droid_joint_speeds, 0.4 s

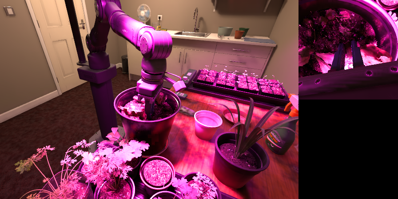R joints 32 66 32 -5 82 -39, 655 -420 173, -5 -6 -100, 14 -99 6, 17. Camera 838 -780 476, -39 76 -52, 89 46 1

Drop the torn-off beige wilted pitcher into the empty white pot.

[-0.01, -0.06, -0.02, 0.00, 0.08, 0.01, 0.88]
